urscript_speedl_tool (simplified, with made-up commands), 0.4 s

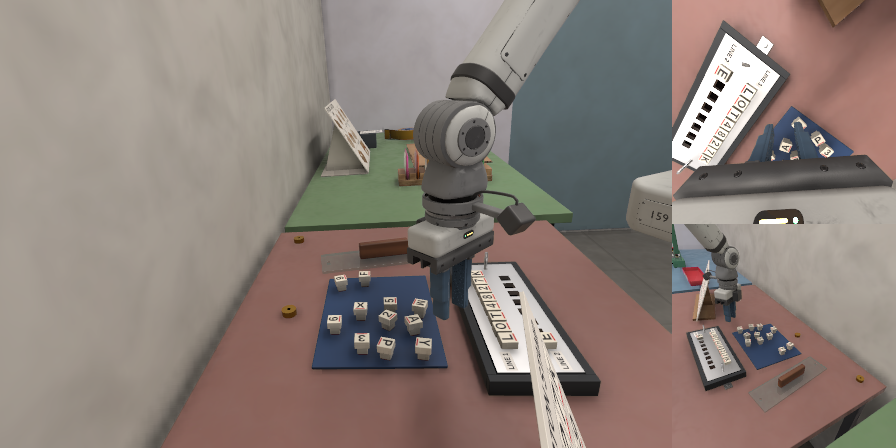R 126 302 447, 0 100 0, -80 0 -60, 28. Base. Camera 397, -3 37 93, 100 9 0

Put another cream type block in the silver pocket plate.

speedl(in_tool([-0.129, 0.127, 0.031, 0.02, -0.01, -1.08]), a=5)
rq_move(190)
set_base([0.000, 0.000, 0.000])
